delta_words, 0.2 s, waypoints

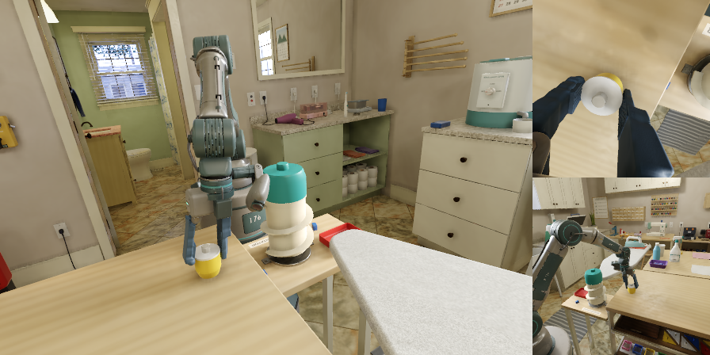R -133 339 487, -10 99 -5, 87 11 47, 56. Camera 481, -3 34 94, 100 9 0

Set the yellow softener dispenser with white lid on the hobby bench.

R down 2 away 2 cw 1 close 10
